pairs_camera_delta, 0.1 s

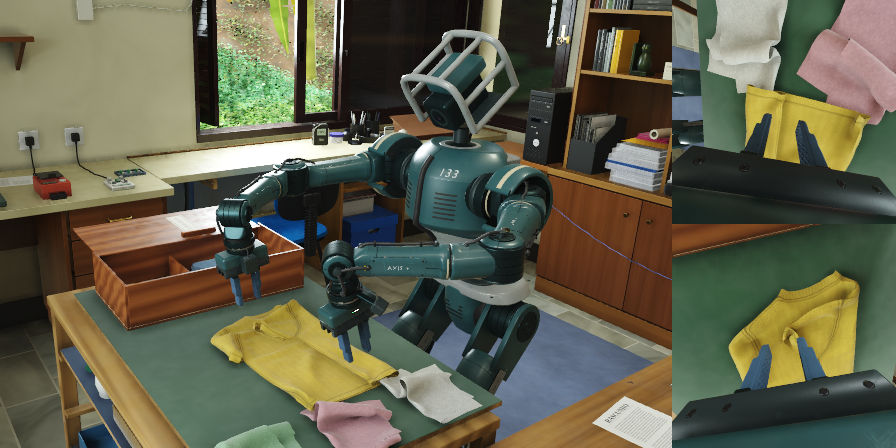R -202 166 1543, 9 91 40, 81 -30 50, 36. L 42 252 1336, 18 88 45, -80 39 -46, 35. Base. Camera 764, 3 -95 -32

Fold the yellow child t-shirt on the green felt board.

R: position x=-8 y=-12 z=-23 rotation rx=-3.6 ry=-1.7 rz=+4.6 grip=+4 | L: position x=-28 y=-14 z=-19 rotation rx=-2.7 ry=-1.4 rz=+4.0 grip=+3
